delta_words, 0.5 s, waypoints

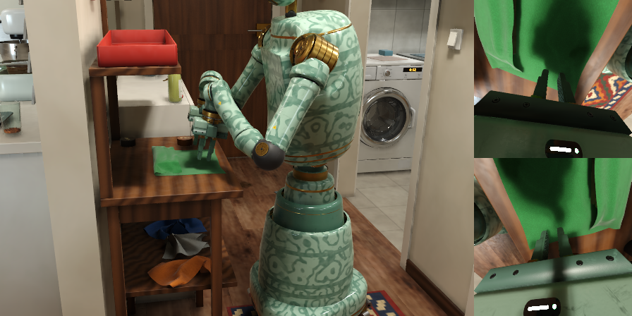R -131 502 1696, -20 98 -5, -96 -21 -18, 18. L -104 502 1532, -21 98 -4, 96 21 18, 19. Base. Camera 1324, 0 31 95, 100 0 0

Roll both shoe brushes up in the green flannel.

R right 43 down 23 near 12 tipaway 2 tipright 12 open 3 L right 36 down 23 away 25 tipaway 3 tipright 12 B500500500
